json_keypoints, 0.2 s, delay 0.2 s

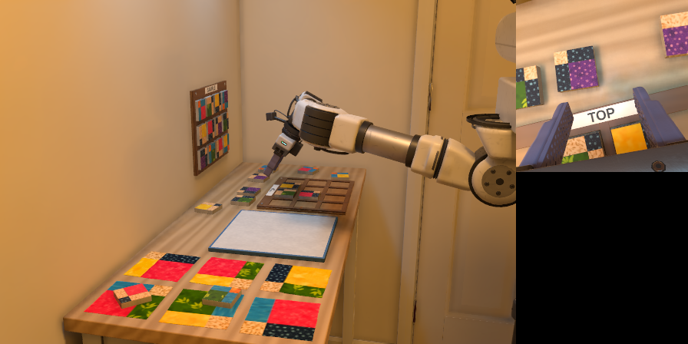R 784 -434 874, 50 -3 -87, -5 -100 0, 61. Base. Camera 445 1055 1283, 24 -93 -26, -97 -24 -1
{"arm": {"points": [723.5, -431.0, 977.7, 785.6, -394.1, 873.7, 781.7, -474.6, 874.0]}, "base": [0.0, 0.0, 0.000]}

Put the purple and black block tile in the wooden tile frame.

{"arm": {"points": [788.5, -400.7, 974.3, 847.3, -366.1, 867.6, 839.6, -446.4, 867.8]}, "base": [-0.1, -0.1, 0.000]}
